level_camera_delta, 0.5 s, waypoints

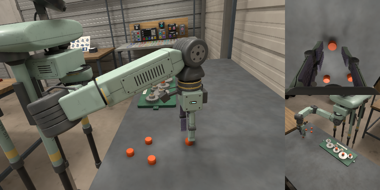R 110 335 440, 0 100 0, -1 0 -100, 42. Base. Camera 387, -5 41 91, 99 11 0

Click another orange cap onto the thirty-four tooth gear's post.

R500532501500500500472 B500500500
